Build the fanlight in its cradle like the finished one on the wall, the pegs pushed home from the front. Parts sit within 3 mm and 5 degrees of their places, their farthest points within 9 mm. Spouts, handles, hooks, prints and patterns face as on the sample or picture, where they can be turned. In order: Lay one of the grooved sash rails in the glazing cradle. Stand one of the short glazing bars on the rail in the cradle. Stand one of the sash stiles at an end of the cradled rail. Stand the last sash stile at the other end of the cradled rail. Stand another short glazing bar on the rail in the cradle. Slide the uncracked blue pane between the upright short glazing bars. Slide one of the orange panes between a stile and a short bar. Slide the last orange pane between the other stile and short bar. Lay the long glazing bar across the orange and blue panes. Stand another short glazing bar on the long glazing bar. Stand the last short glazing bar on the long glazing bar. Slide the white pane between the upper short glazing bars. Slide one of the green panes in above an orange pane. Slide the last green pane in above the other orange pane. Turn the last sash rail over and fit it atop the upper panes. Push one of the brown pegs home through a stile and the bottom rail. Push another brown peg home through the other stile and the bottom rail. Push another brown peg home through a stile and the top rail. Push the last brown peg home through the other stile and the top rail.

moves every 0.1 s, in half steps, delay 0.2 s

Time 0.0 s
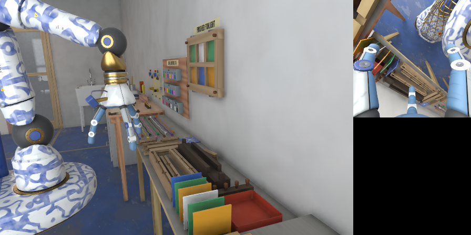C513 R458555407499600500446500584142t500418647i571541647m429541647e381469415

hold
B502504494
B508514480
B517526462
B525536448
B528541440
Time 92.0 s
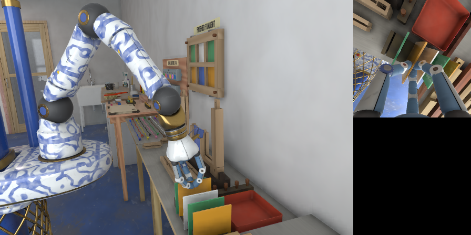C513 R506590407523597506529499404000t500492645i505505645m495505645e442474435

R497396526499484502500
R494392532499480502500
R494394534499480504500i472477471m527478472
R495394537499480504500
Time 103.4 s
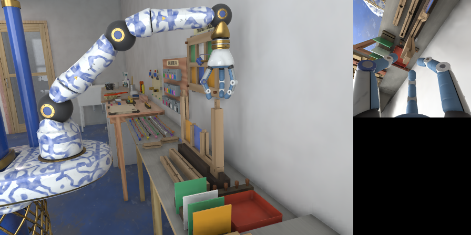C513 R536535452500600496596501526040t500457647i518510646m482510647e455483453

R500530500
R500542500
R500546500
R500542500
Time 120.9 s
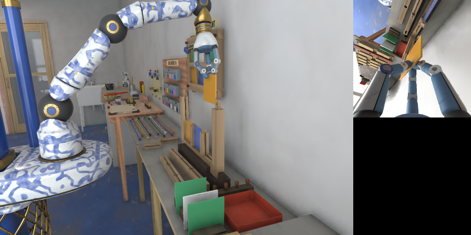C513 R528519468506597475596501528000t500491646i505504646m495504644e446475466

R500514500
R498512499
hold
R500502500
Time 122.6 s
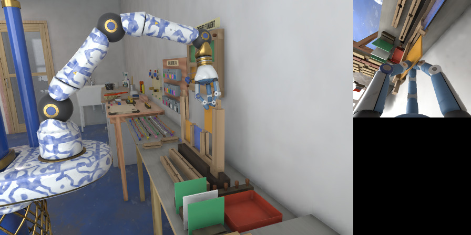C513 R528548468506597475596501528000t500491646i505504646m494504644e445474465

R500514500
R500508500
hold
hold
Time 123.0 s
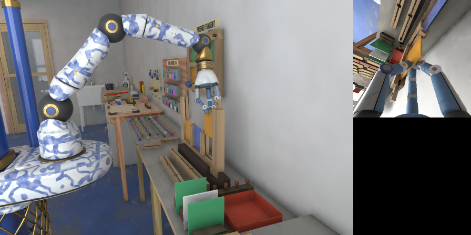C513 R528551468506597475596501528000t500491646i505504646m494504644e446475465

Rt501531477i475476473m524478475
R500502500
R498518499
R498538499
R500560500
R502574501
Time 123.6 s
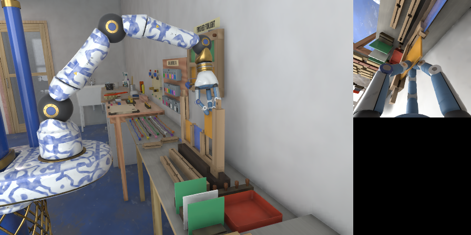C513 R528553468507597475596501528000t500491646i505504646m495504644e446475465

R499574502499502497500t501531477i475475473m523477476
R497566501
R497548501
R500530500
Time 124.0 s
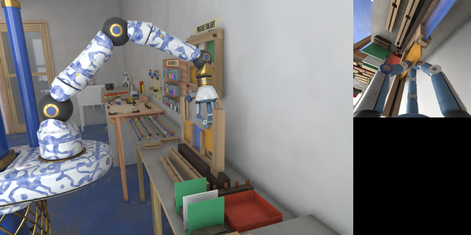C513 R528569468507597475596500528000t500490646i506504646m494504644e450479467

R500514500
R500506500
hold
hold
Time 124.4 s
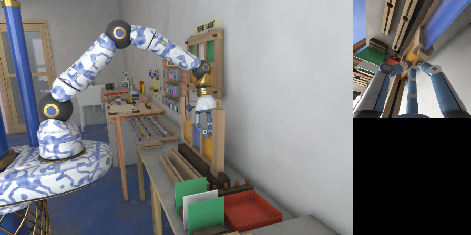C513 R528575468507596475596500528000t500490646i505504646m494504644e451480467

Rt501517490i485488489m513489490
Rt500501500i499500500m501500500
Rt500499500i501500500m499500500
Rt500499500i501500500m499500500
Rt500498499i502500499m499500499
Rt500498499i502500499m498501499
Rt500491500i511505500m491504501
Rt500483500i518509500m483509501
Rt500480501i520511501m481510502
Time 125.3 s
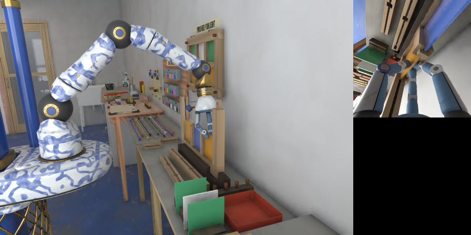C513 R528575468507596475596500528006t500486646i508506645m492506644e451480467

Rt500487500m485508501
hold
Rt500499500
R500490500
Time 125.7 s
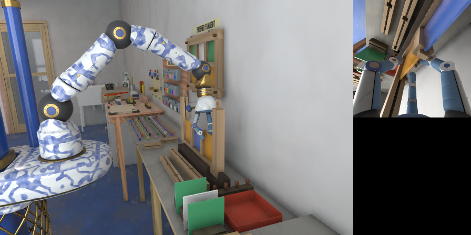C513 R528575468507596475596500528045t500468646i526515646m475515646e451480467

R500472500
R488454504502500501500
R469438514506500502500
R443442526511498504500
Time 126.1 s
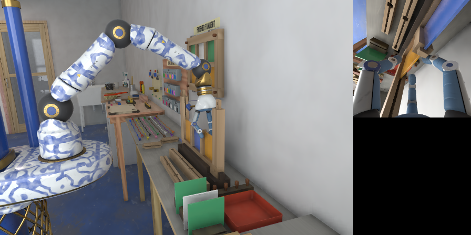C513 R528573468507596475596500528051t500467646i529517646m471517646e451479467

R420464536515498506500
R415504539517500506500
R425548534515500506500
R441582527513500505500
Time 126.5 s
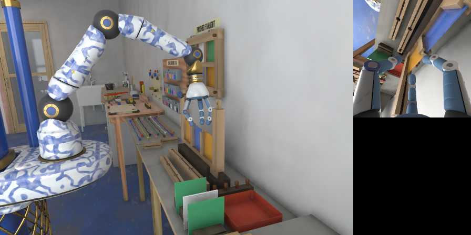C513 R515562474505598483596500528051t500467646i529517646m471517646e438469464

R450596520511500504500
R458598516509500503500
R460602515509500503500
R462604516507500503500
